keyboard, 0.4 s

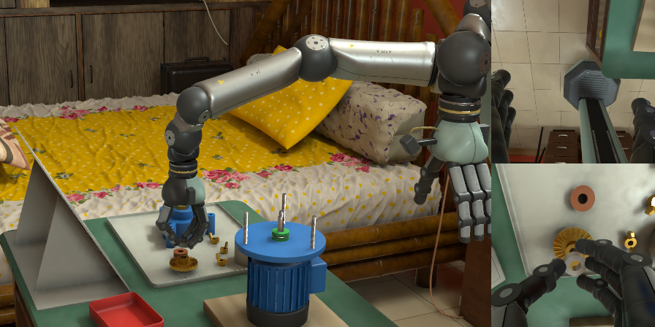R -118 701 1623, 0 100 2, 92 0 40, 19, tips 0 -17 144, 23 11 145, 0 20 147, -23 10 145. L 315 442 1147, 0 100 0, -37 0 93, 126, tips 0 76 145, 23 -74 147, 0 -74 147, -23 -74 147. Base. Camera 781, 1 31 95, 100 -2 0

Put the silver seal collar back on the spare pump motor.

R> d20 r58 s23 e2 x15 thumb 0 -3 1 index 0 3 2 middle 0 2 1 ring 0 3 2
